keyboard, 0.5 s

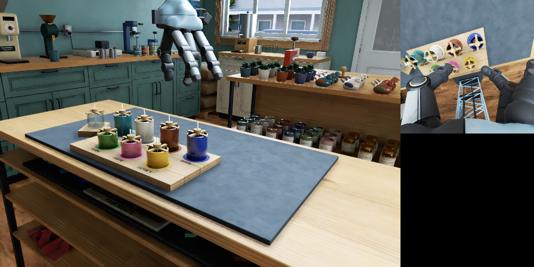R -54 112 785, 2 100 -1, 58 -2 -82, 64, tips 0 -45 176, 30 125 157, 0 42 178, -30 124 157. Camera 365, 1 32 95, 100 -3 0

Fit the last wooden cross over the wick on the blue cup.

> a38 r18 w7 q9
